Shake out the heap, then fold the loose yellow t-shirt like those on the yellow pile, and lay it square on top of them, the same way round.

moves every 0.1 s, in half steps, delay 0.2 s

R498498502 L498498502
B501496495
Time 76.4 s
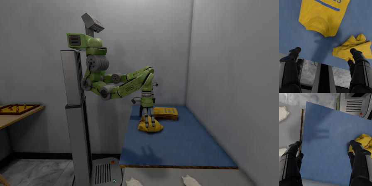C514 R510592449500600500477500597126t518426647i518574647m482574647r482426647e447557484 L520592566500600500524500403126t518574647i518426647m482426647r482574647e447546581

B502485482
B504472465
L500500490 B505460451
B506453443
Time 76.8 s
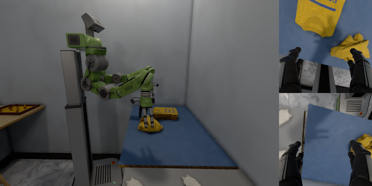C514 R507591441500600499482501598126t518426647i518574647m482574647r482426647e446557476 L523591556500600499519499402126t518574647i518426647m482426647r482574647e451546573

B506450441
B505455445
B504464456
B503477471
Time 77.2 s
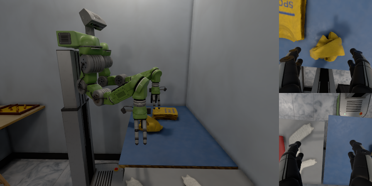C514 R497593401500600501498499600126t518426647i518574647m482574647r482426647e442557450 L532592512500600501502501400126t518574647i518426647m482426647r482574647e463546545

B501491488
hold
hold
hold
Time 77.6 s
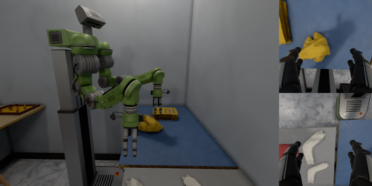C514 R491592392500600501504499600126t518426647i518574647m482574647r482426647e439556443 L532592501500600500497500400126t518574647i518426647m482426647r482574647e465546536

hold
hold
hold
hold
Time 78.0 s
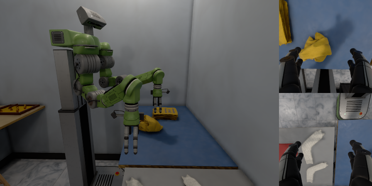C514 R491592392500600500503500600126t518426647i518574647m482574647r482426647e439557442 L532592501500600500497500400126t518574647i518426647m482426647r482574647e465546536

hold
hold
L498498504t500499500i500501500m500501500r500499500
L492498510500498500500t500494500i500506500m500506500r500494500
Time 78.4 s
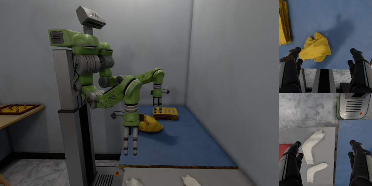C514 R491592392500600500503500600126t518426647i518574647m482574647r482426647e439557442 L532592502500600500497500400126t518574647i518426647m482426647r482574647e465546536

L485500520500496500500t500488500i500512500m500512500r500488500
L477500533500492500500t500488500i500512500m500512500r500488500
Re500498500 L469502545500488500500t500491500i500511500m500511500r500489500e469522523
L462504557500484500500t500494500i500511500m500511500r500489500
